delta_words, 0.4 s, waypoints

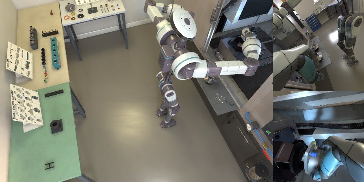R 1103 1480 1594, 72 59 37, -35 -15 93, 85, tips 23 6 154, 31 111 155, 6 112 154. L 530 1611 1706, 1 100 1, -34 -1 94, 19, tips 22 -31 153, 23 -86 155, 9 -55 93. Base. Camera 1805, -4 84 53, 100 5 0

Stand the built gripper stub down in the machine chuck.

R left 11 up 16 away 3 tipnear 2 tipright 7 close 15t499529498i498483500m499494500 L left 2 up 1 near 1 tipaway 0 close 1t500500500i499501500m499500500
